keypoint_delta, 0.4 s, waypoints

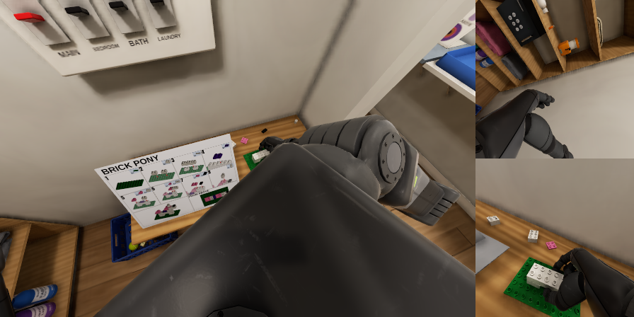R 125 661 375, -34 93 -14, -39 0 92, 18, tips 18 23 124, 19 68 125, 7 45 63, -10 43 56, -22 42 51. L -634 308 79, -52 -13 84, 81 -40 44, 96, tips 15 12 123, 21 -106 124, 4 -106 125, -13 -107 122, -28 -104 102. Base. Head -44 62. Camera 1436, 0 88 47, 100 0 0

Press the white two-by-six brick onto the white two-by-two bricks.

R499493500503500491497500507t498494500i497507500m500499506r500498505l500498505 L500500500500500500500500500 B500500500 E501500
